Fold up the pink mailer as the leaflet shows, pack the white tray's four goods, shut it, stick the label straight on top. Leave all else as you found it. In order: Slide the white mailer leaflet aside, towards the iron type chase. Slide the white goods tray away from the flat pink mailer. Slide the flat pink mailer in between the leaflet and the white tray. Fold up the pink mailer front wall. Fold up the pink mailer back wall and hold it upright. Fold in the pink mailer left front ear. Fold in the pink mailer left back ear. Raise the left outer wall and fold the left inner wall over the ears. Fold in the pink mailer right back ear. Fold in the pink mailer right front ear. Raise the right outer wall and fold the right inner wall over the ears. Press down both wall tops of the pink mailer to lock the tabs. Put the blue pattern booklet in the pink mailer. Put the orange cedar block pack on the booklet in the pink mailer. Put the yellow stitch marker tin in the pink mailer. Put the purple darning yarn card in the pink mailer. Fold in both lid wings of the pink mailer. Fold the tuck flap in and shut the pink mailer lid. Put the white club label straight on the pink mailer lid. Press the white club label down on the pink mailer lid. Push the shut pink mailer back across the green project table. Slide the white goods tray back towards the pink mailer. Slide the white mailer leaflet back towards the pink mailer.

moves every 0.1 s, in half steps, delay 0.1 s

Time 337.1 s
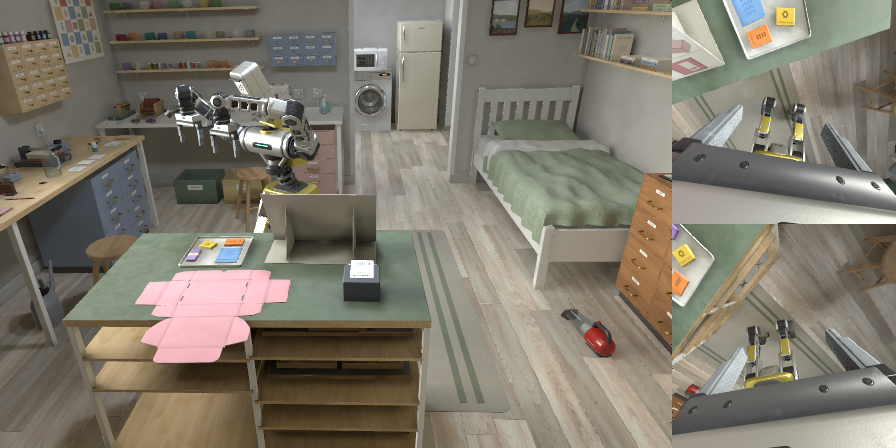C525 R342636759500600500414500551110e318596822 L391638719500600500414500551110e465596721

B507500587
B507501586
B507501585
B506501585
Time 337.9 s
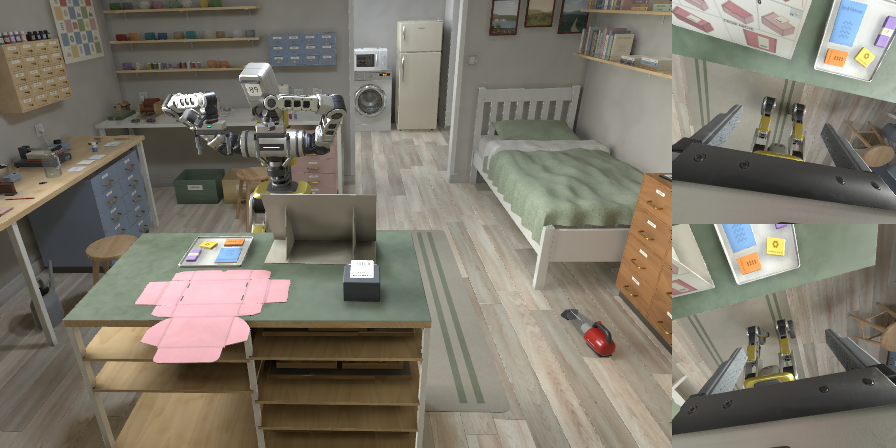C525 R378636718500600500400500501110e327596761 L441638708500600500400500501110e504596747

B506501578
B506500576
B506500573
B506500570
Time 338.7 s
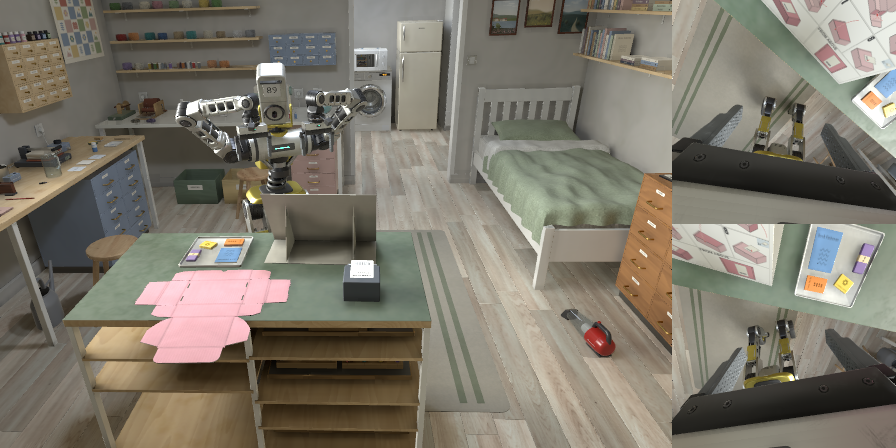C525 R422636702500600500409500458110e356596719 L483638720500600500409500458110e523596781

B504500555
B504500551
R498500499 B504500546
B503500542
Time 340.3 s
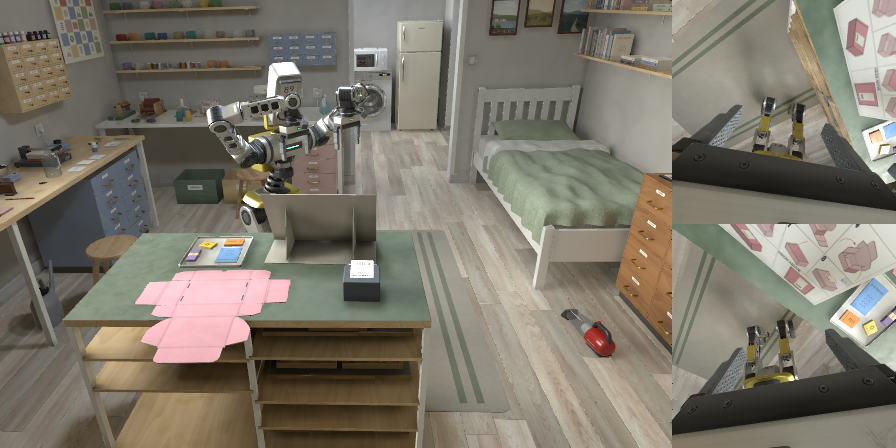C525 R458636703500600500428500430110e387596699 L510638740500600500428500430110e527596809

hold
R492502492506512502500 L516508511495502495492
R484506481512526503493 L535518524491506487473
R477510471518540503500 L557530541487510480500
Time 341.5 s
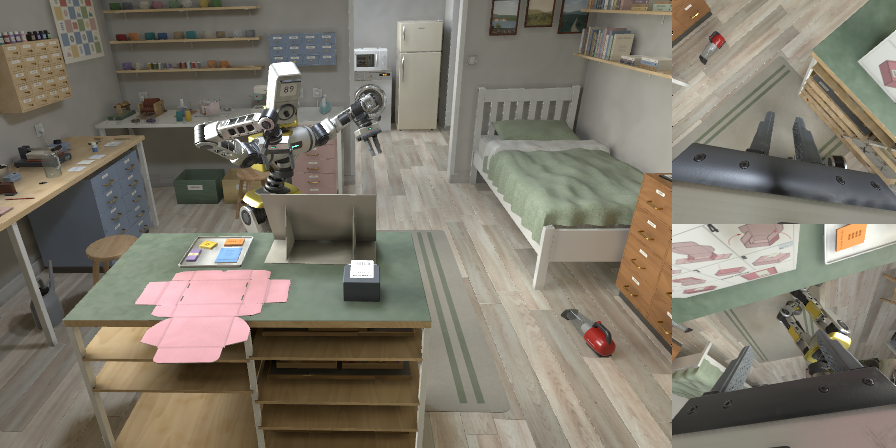C525 R442642683512591540403503522083e373613691 L548657767539584463417515447008e541620857

R470512452525560507495 L576536554481514472492
R472510453526560505500e471538494 L560528546486510477500
R472510453526560505495e472538494 L543520533490506485500
R471512448528560506500 L523510515494504492500
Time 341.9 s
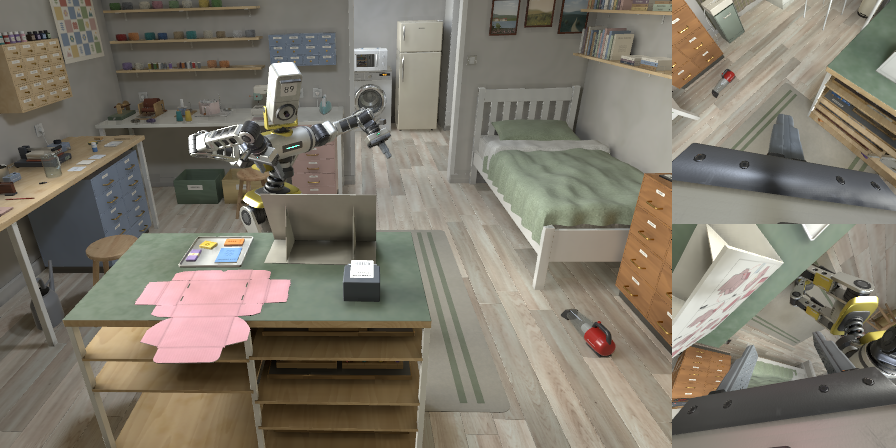C525 R436644672528583548422490562073e367621689 L561663777549572450416524451000e536640874

R473512449527558507495
R473512449525558507500e477534500
R471512448525560507495
R469510448526560505500
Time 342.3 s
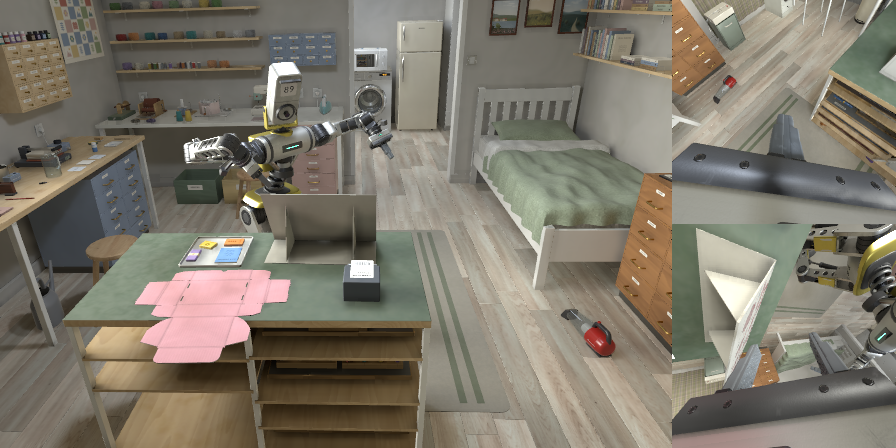C525 R429647661546575548458472586063e362628689 L562664777549571449416524452000e536642875

R471510446526560505494 L499500502
R473512447525560507500
R476516450525556507500
R490518468517540505500
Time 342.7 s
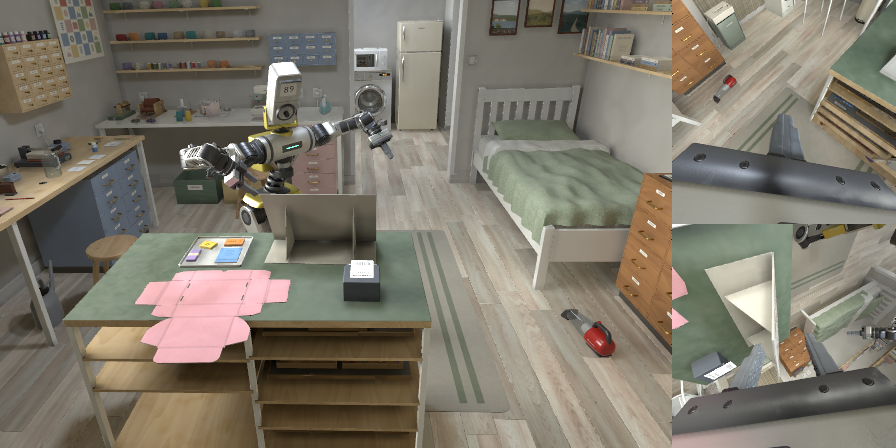C525 R423650649562569537499453588057e358632691 L562664777549571449416524452000e536642875

R504520487510522503500
R507514498504510501500
R504508499
hold
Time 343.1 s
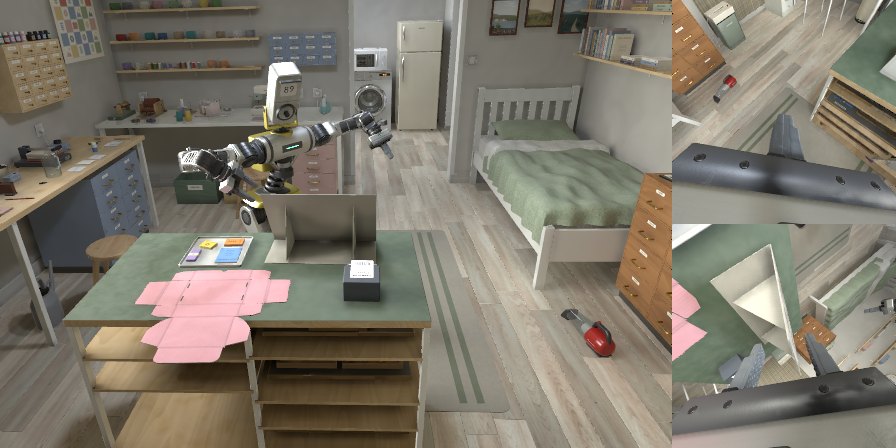C525 R424653648565568534509449586057e356634691 L562664777549571449416524452000e536642875

hold
hold
R511506511498500499493
R523514521
R530522521498500499493
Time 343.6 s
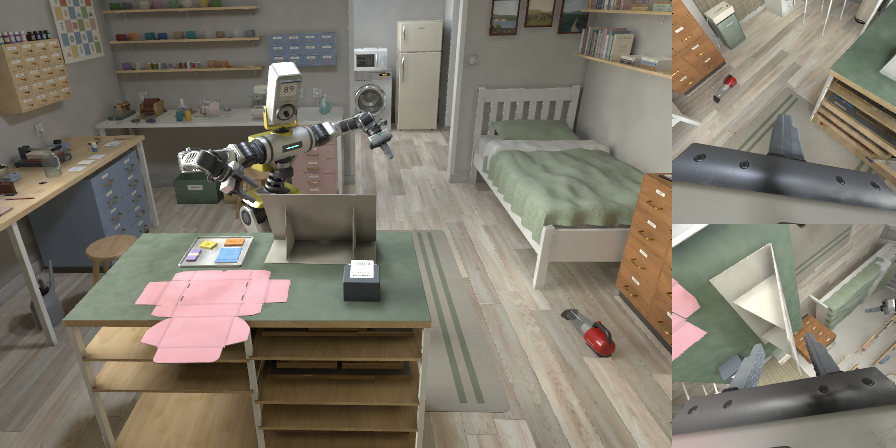C525 R426654649565568533509450586050e355636692 L562664777549571449416524452000e536642875

R533530517
R533536517500500500493
R533536517e499520498
R529530514500502500493e498516499
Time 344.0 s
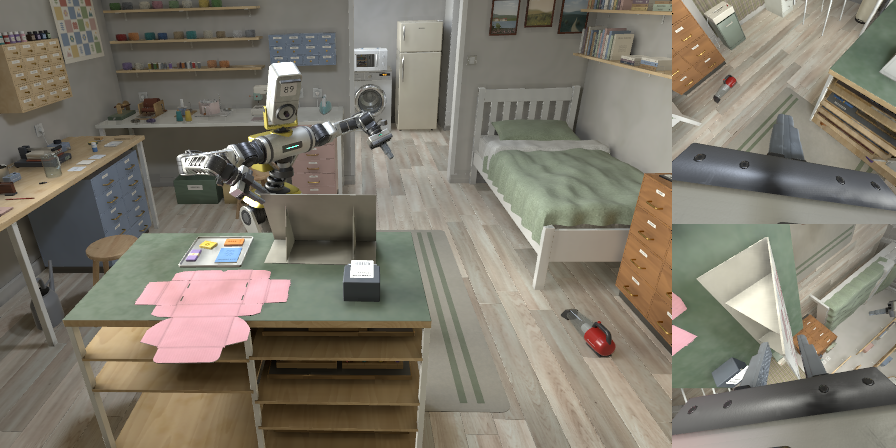C525 R433660653565568533509450586038e355639692 L562664777549571449416524452000e536642875

R524526511
R514512508500500500497
R503504503 L500500500
hold
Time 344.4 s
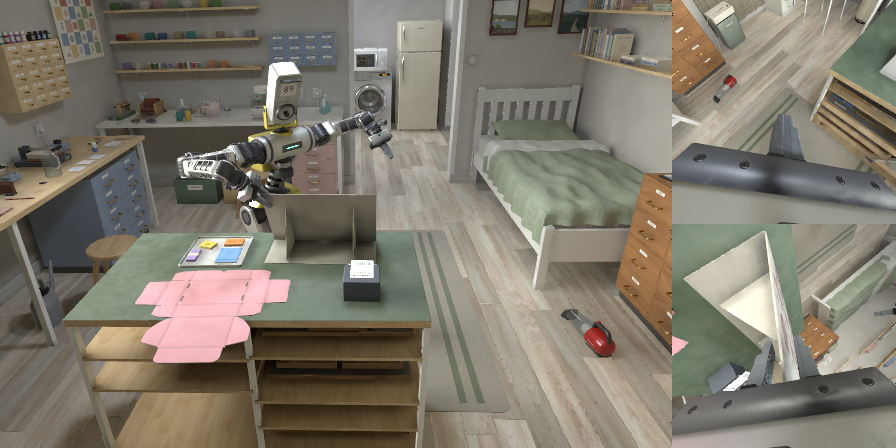C525 R437665655565568532509450586028e355639691 L562664777549571449416524452000e536642875

R500500500500500500493
R500500500
R500500500500500500493
hold
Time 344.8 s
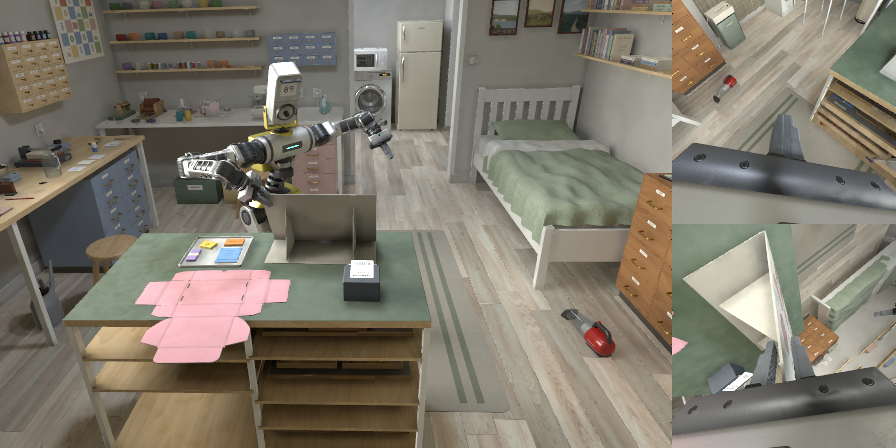C525 R437665655565569532509450586014e355639691 L562663777549571449416524452000e536642875

R500500500500500500495
hold
R500500500500500500497
hold
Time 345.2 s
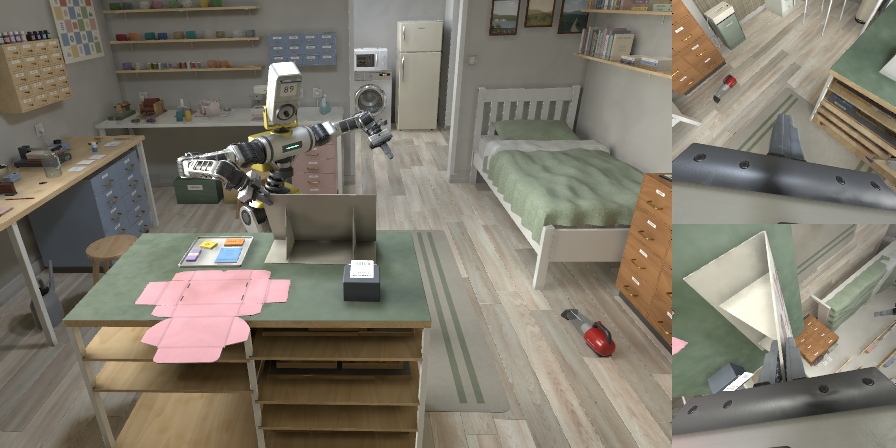C525 R437665655565568532509450586002e355639691 L562663777549571449416524452000e536642875

R500500500498500499497
hold
hold
R501500498500500500504
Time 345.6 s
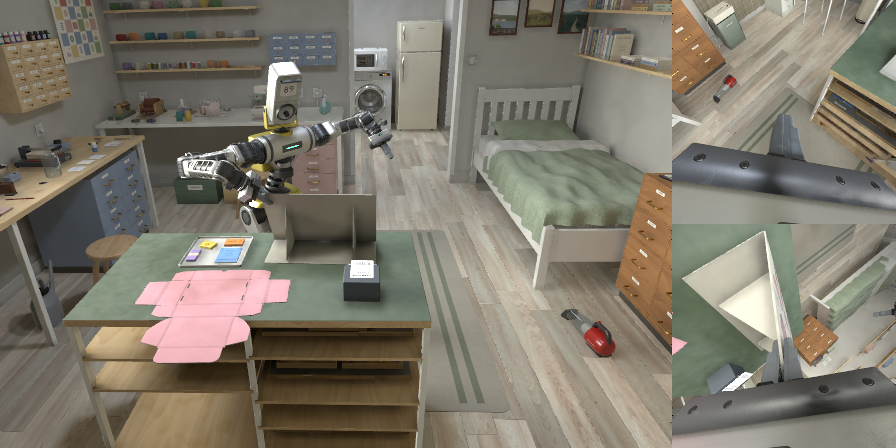C525 R437665655565568533509450586003e355639691 L562663777549571449416524452000e536642875

hold
hold
R500500500
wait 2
R509500511498506499500
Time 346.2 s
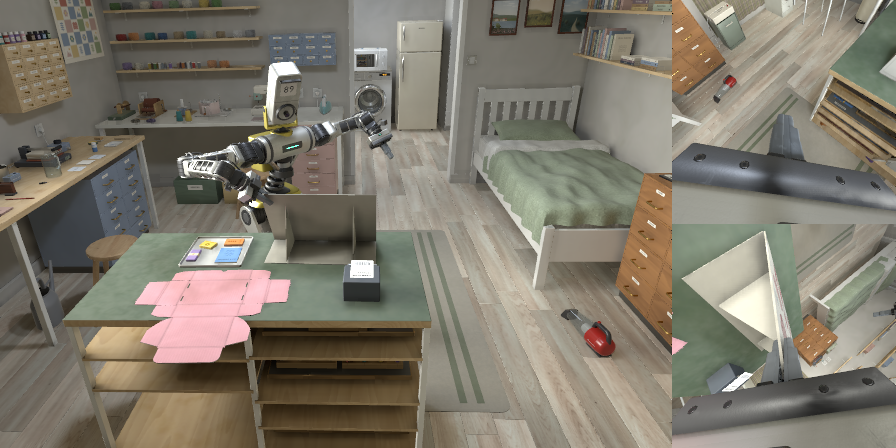C525 R437665655565568533509450586003e355639691 L562663777549571449416524452000e536642875

R521500522498512499500
R533500532498516499500
R539502538500520500500
R540500542500520500500
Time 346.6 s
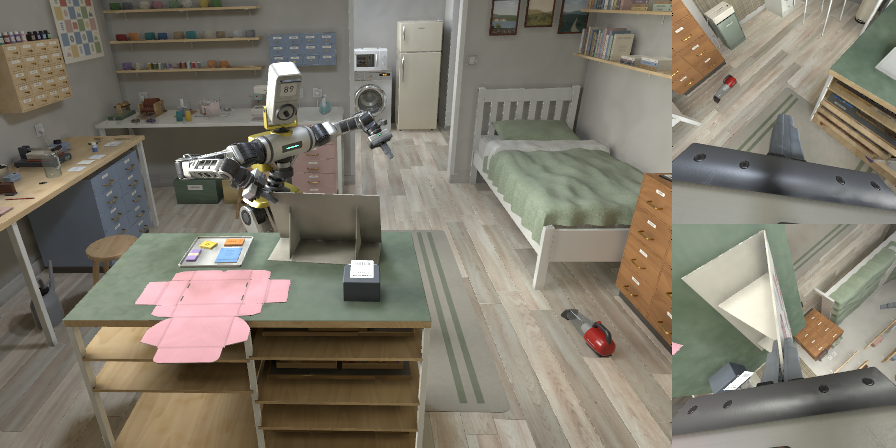C525 R443665662569568525518450585003e351642694 L562663777549571449416524452000e536642875

R542500543500520500500
R544500543500520500500
R544500543500520500500
R547500542500520500500
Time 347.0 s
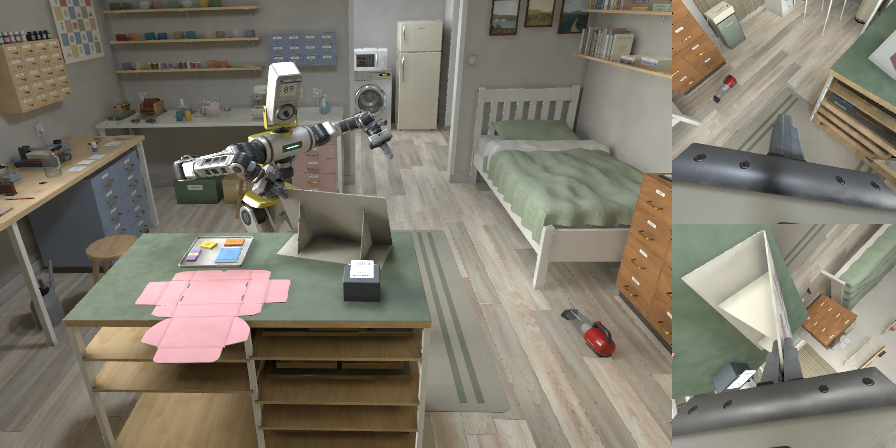C525 R453665671572568514532450581003e350643695 L562663777549571449416524452000e536642875

R548500542500520500500
R548500542500518500500
R549500541500518500500
R550500539500520500500e525464486
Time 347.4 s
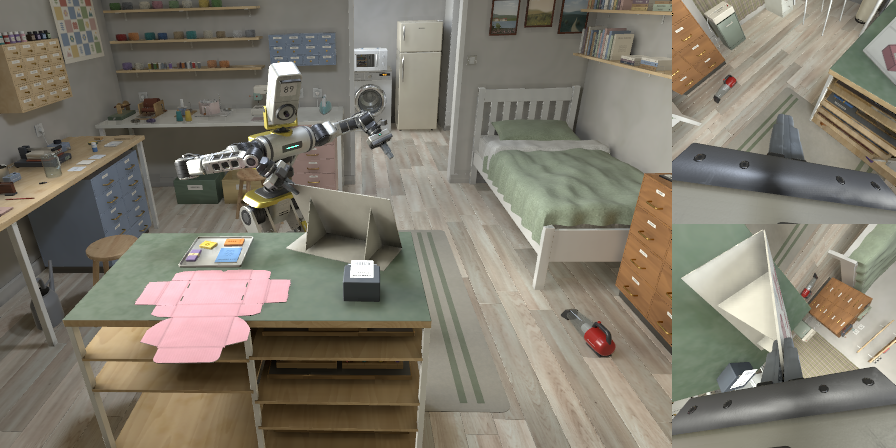C525 R463665680573568503543451575003e353640692 L562663777549571449416524452000e536642875

R550500537500520500500
R549500534500520500500
R549500534502520501500
R550502530502520501500
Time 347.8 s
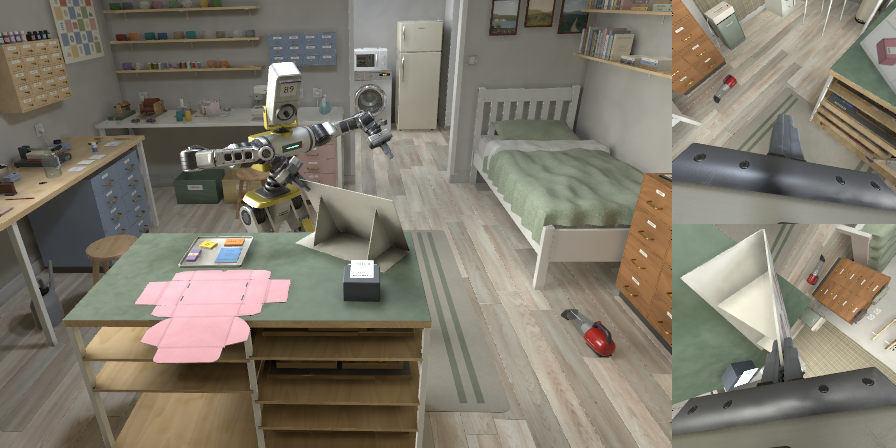C525 R474665688573568491555451567003e362630689 L562663777549571449416524452000e536642875

R550500528500520500500
R550500528502520501500
R551500526502520501500
R553500525502520501500e582450498
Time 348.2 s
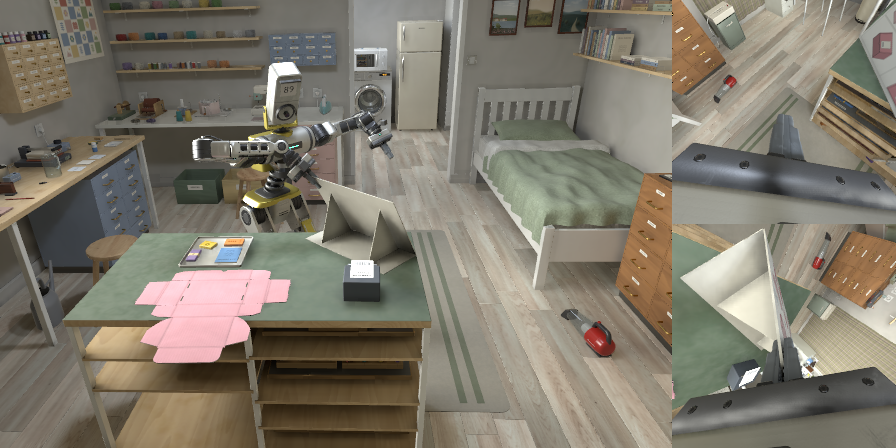C525 R485665694570568480564450558003e377620686 L562663777549571449416524452000e536642875

R552500523500520500500e584454503
R554500523500522500500e587458507
R554500523500522500500
R554500521500520500500
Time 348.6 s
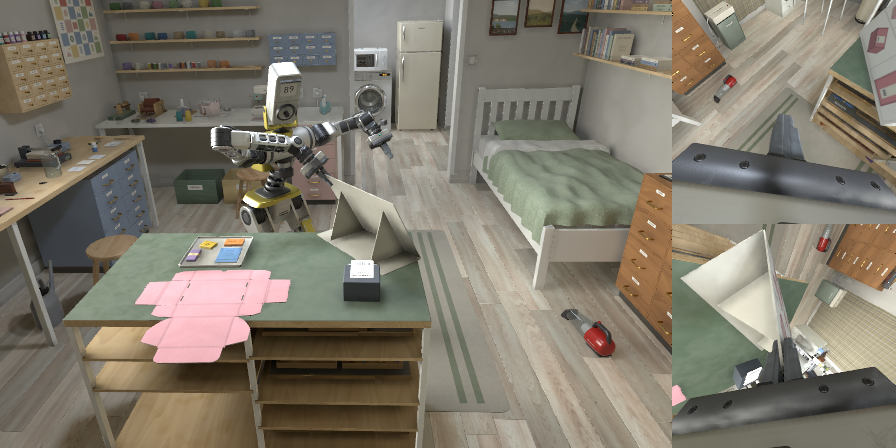C525 R497665700566568469573450547003e396610687 L562664777549571449416524452000e536642875

R557498520500520500500
R557498520500520500500
R557500518500520500500e585480532
R558500516501520498500
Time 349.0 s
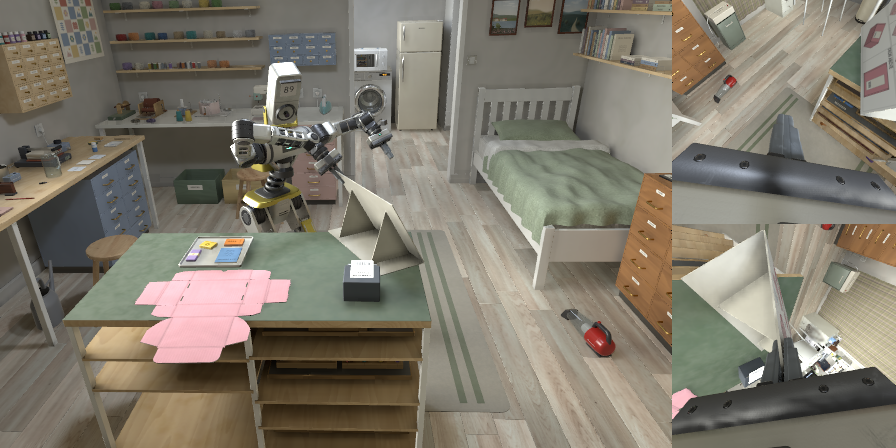C525 R509665704561569460579451535003e415606693 L562663777549571449416524452000e536642875

R556500514500520500500
R557500512498520499500
R556500509498520499500
R557498505500520500500
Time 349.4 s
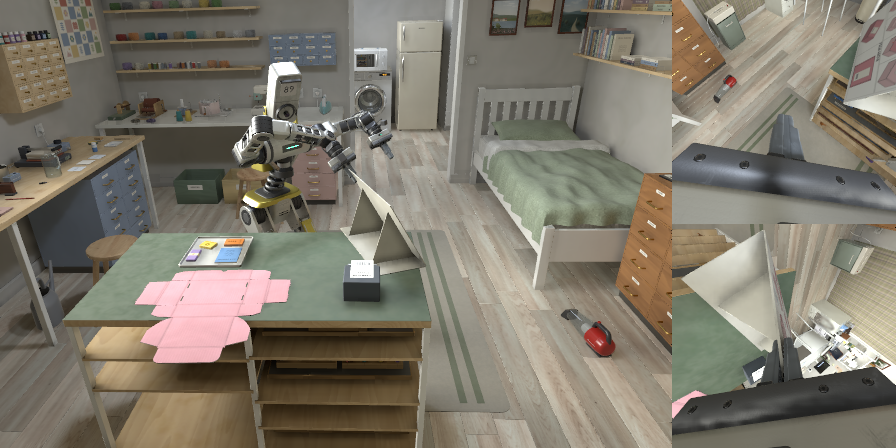C525 R522665707553569451584451522003e432606700 L562663777549571449416524452000e536642875

R557500503501520498500
R555500503501520498500
R556500499498520499500
R556498499500520500500
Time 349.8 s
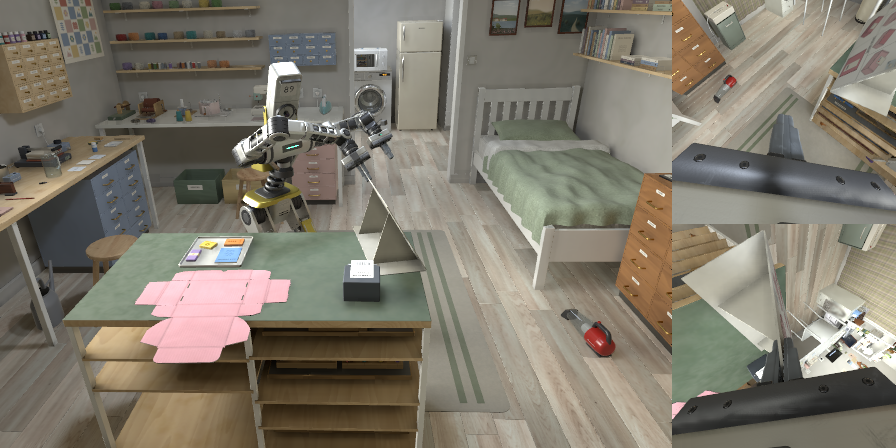C525 R534665707545569443587451509003e446610709 L562663777549571449416524452000e536642875

R558498499500520500500
R559500496498518499500
R555500495499518498500
R545498494501516498500
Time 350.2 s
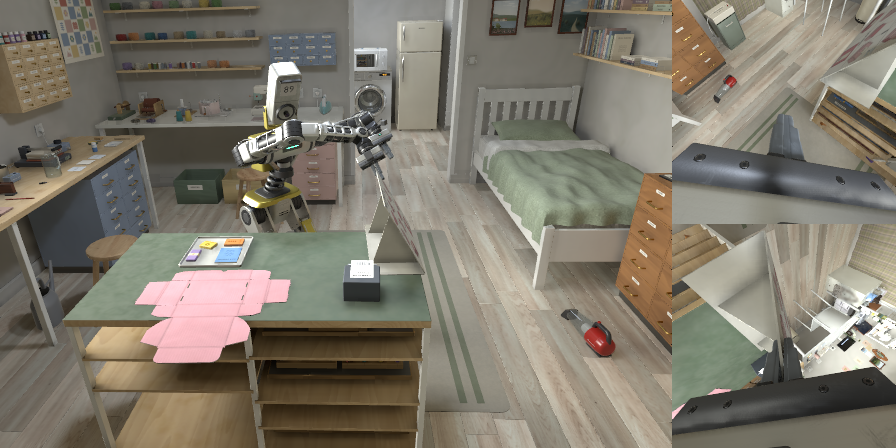C525 R547665707536569437587451496003e458618721 L562663777549571449416524452000e536642875

R535498495500512500500
R519498497
R509498498498502499500
hold
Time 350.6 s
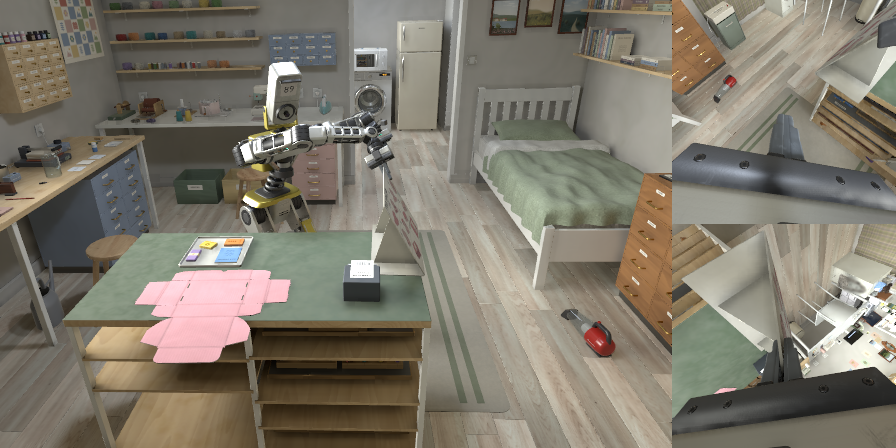C525 R552665706532569435586451491003e463622727 L562663777549571449416524452000e536642875

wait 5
R500496500
hold
hold
hold
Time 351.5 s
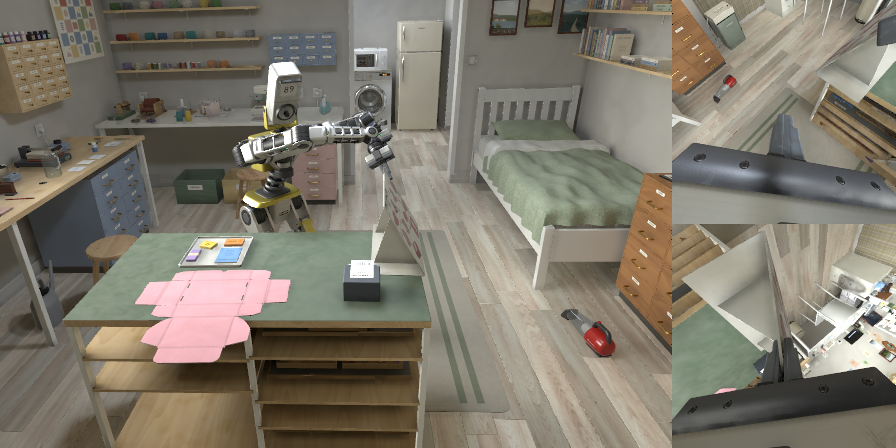C525 R552665706532569435586451491003e463622727 L562663777549571449416524452000e536642875

R500498500498500499533
hold
hold
hold
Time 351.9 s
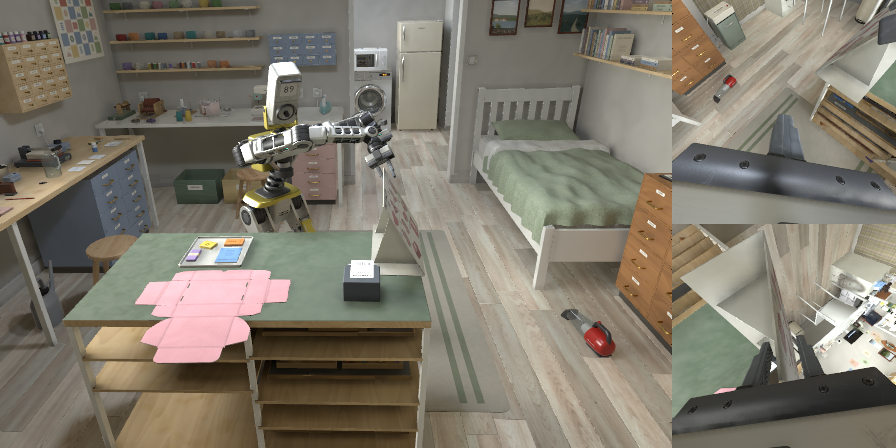C525 R552664706533568435586450491036e463622727 L562663777549571449416524452000e536642875

R496494507500500500503
R491482518
R485468531500500500505
R481458540
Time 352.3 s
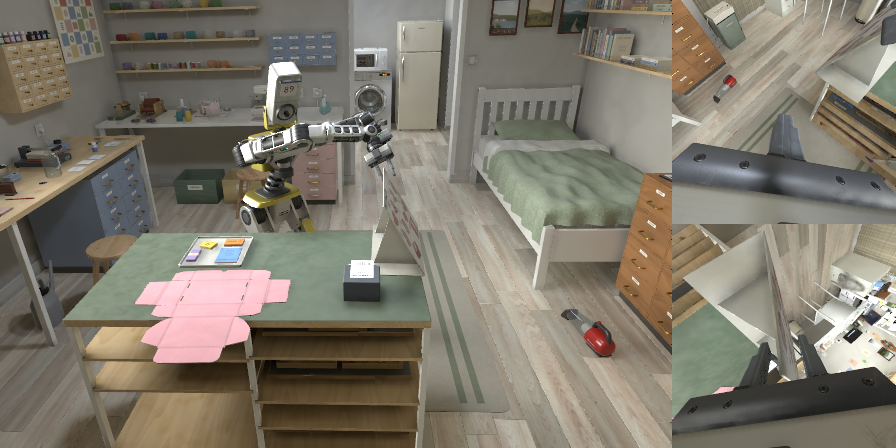C525 R550661708533568435586450491044e462619728 L562663777549571449416524452000e536642875

R477452546500500500505
R474448551
R467454545504492507500
R454466531507474519500
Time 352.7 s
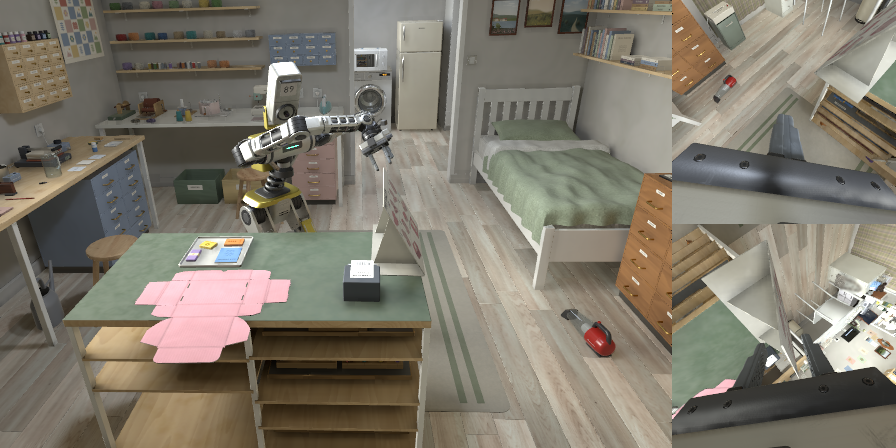C525 R545651719533568435587451492049e458611729 L562663777549571449416524452000e536642875

R445478512511458528500e447458446
R444488501512450530500
R444496499514450533500 L498502499499496502500
R445498497514450533500 L497506497499492504500
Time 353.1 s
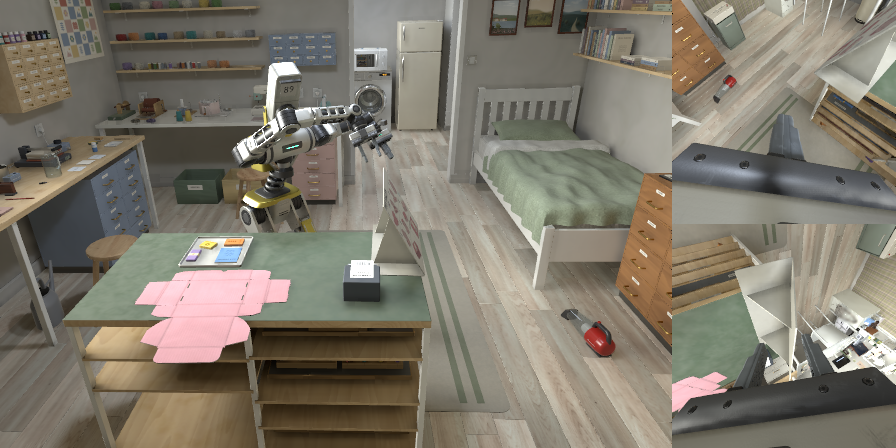C525 R533646722536580452593468517049e447604717 L562663777549571449416524451000e536642875

R443498495514450533497 L491510493497486510500
R441498494514450533500 L486516490494478515500
R441498496512450532500 L483520487493474519500
R439498496512448532500 L483522487493472519500
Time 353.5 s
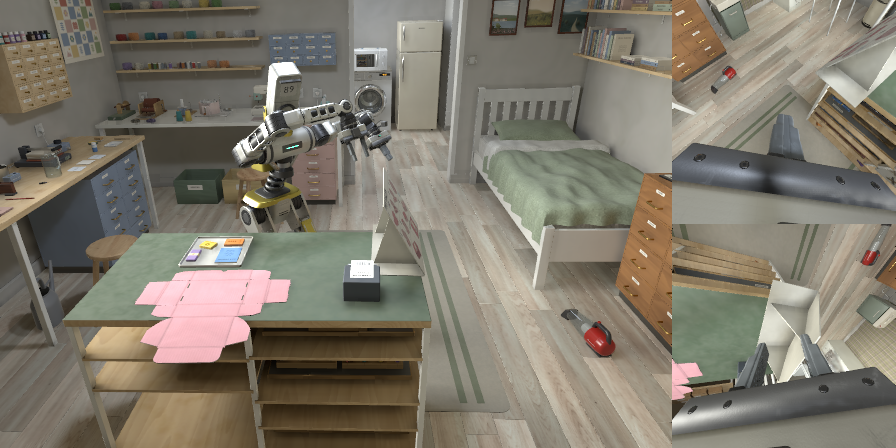C525 R521646721529592473586487550046e439606706 L560666776550573453421515440000e538638872

R438504493512448532500 L482522489493472519500
R439510489510448530500 L482522489493472519500
R438522485507446527494 L482522489493470519500
R436534478506444522500 L483520487493470519500e510470470
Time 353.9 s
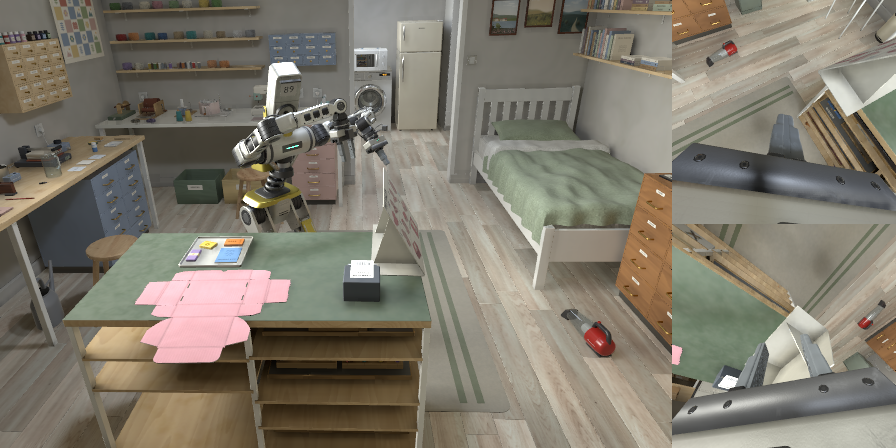C525 R507647719515598490561499579046e433610698 L556671773548578460435501424000e541633865

R433550473505442518494 L481520486492472521500
R432562469503442513500 L480520488492472521500
R437572466501442511496 L480522488493472519500
R440576463500444506500 L481522486493472519500
